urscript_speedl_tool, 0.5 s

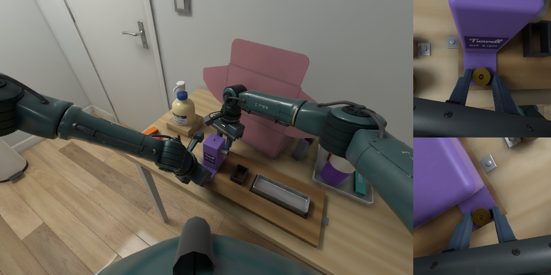R 59 491 451, -14 98 -14, -66 1 75, 34. L -12 492 330, 33 88 35, 73 0 -68, 34. Base. Head -3 44. Camera 535, 0 70 72, 100 0 0

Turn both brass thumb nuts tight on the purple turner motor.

speedl(in_tool([0.001, 0.002, 0.000, 0.30, -0.01, -1.55]), a=5) # right
rq_move(177) # right
speedl(in_tool([0.003, 0.006, 0.000, 0.74, 0.01, -1.34]), a=5) # left
rq_move(176) # left
set_base([0.000, 0.000, 0.000])
set_head([0.00, 0.00])
